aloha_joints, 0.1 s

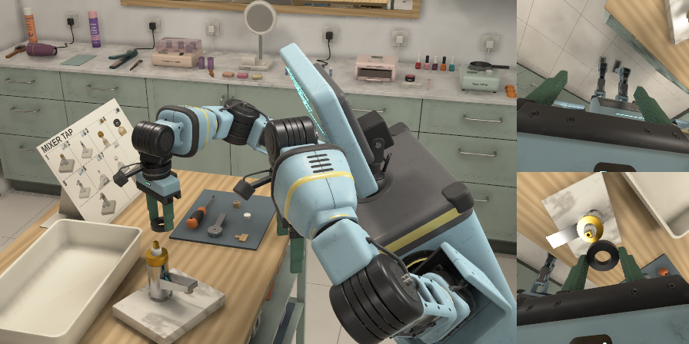R joints 141 32 -94 83 108 -100 18, 553 -186 1080, 0 0 -100, 56 -83 0, 50. L joints 162 41 -81 112 -44 109 -98, 325 169 1212, 0 0 -100, 0 -100 0, 110. Torso joints 382. Base. Camera 516 1082 1825, -13 -89 -45, -99 16 -1
[2.821, 0.711, -1.411, 1.953, -0.762, 1.898, -1.710, 1.00, 2.468, 0.560, -1.645, 1.443, 1.888, -1.753, 0.308, 0.45, 0.382, 0.000, 0.000, 0.000]

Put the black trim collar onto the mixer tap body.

[2.823, 0.710, -1.410, 1.951, -0.761, 1.899, -1.709, 1.00, 2.456, 0.480, -1.648, 1.368, 1.882, -1.735, 0.311, 0.36, 0.381, 0.000, 0.000, 0.000]
